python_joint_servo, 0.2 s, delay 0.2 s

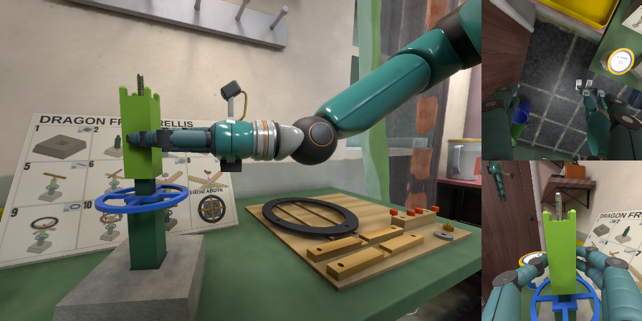R joints 96 90 -110 133 98 34 75, 457 -124 233, 60 80 1, 80 -60 0, 30, tips 0 -23 144, 12 24 146, -12 24 146. L joints -27 147 48 52 -49 111 -87, 443 417 428, 0 0 -100, 0 -100 0, 126, tips 0 75 145, 12 -74 147, -12 -74 147. Torso joints 471. Base. Head -40 6. Camera 178 -59 229, 76 -64 -10, -64 -76 0
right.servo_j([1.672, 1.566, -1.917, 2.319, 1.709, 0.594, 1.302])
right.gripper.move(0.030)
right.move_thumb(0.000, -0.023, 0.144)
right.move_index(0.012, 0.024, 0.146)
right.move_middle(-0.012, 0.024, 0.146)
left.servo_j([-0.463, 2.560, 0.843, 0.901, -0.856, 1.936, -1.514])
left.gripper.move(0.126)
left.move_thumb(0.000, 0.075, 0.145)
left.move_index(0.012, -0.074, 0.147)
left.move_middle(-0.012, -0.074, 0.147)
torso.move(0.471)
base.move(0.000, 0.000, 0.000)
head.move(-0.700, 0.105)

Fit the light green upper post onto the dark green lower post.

right.servo_j([1.645, 1.525, -1.959, 2.294, 1.683, 0.644, 1.283])
right.gripper.move(0.015)
right.move_thumb(0.000, 0.007, 0.130)
right.move_index(0.012, -0.002, 0.136)
right.move_middle(-0.012, -0.001, 0.137)
left.servo_j([-0.458, 2.560, 0.844, 0.899, -0.857, 1.939, -1.514])
torso.move(0.470)
